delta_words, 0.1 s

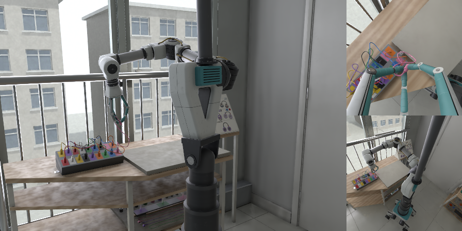R -284 296 1454, 3 95 32, 70 21 -68, 8, tips 0 -8 198, 14 8 199, -6 4 199. Base. Camera 533, 0 18 98, 100 1 0

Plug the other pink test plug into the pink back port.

R left 24 up 7 away 13 tipnear 1 cw 2 tipleft 12 close 8t500508497i486492495m512493495 B500500500
